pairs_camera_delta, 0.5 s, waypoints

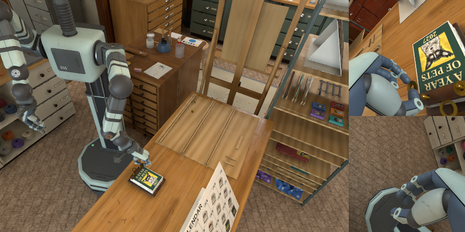R -611 51 1024, 47 68 56, -87 24 44, 14, tips 12 25 105, 20 52 105, 6 52 105, -8 34 55. L -159 246 1127, -4 71 70, -99 -10 4, 6, tips 15 -25 91, 15 -50 92, 6 -37 53, -9 -36 48. Base. Camera 1048, 4 -71 -71

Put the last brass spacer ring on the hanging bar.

R: position x=+0 y=+0 z=+0 grip=+1 middle middle_x=+0 middle_y=+0 middle_z=+0 ring ring_x=+0 ring_y=+0 ring_z=+0 | L: position x=-13 y=+5 z=+7 rotation rx=-0.2 ry=-0.7 rz=+0.7 grip=-6 thumb thumb_x=+0 thumb_y=-5 thumb_z=-2 index index_x=+1 index_y=+6 index_z=-3 middle middle_x=+0 middle_y=+0 middle_z=+0 ring ring_x=+0 ring_y=+0 ring_z=+0
